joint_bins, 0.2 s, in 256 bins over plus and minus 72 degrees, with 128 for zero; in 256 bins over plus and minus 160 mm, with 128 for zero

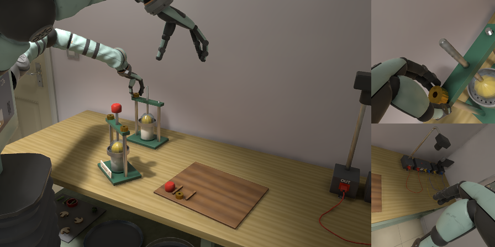R joints 128 56 -92 86 -109 92 -150, 508 -109 559, 0 0 -100, 100 0 0, 81, tips 13 -10 103, 18 89 104, 3 90 105. L joints 46 98 -67 82 89 -46 60, 439 636 226, -1 -1 -100, -80 -61 1, 30, tips 14 -18 105, 21 -60 106, 6 -60 105. Torso joints 389. Base. Camera 368 -883 723, 18 90 -39, 98 -18 4

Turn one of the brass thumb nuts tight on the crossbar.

128 128 128 128 128 128 128 255 128 128 128 128 128 128 128 128 128 135 121 127 128 120 92 187 96 127 128 128 128 128 128 128 128 128 128 128 128 128
